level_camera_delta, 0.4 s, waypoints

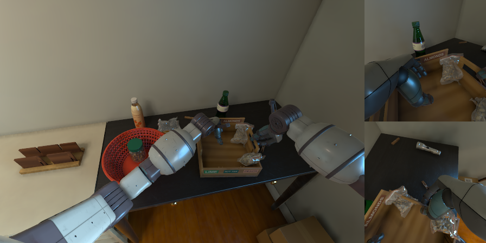R 372 655 546, -51 81 29, 85 52 5, 6, tips 22 46 153, 31 71 153, 6 73 154. L 208 692 604, 43 90 -3, -8 1 -100, 68, tips 21 -15 153, 30 -102 154, 6 -106 154. Base. Head 12 44. Camera 1528, 0 69 72, 100 0 0

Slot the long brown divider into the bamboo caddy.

R499501498499499501494t505533486i498480491m501488494 L516458432499491481502t500503500i500499500m500503500 B500500500 E499500
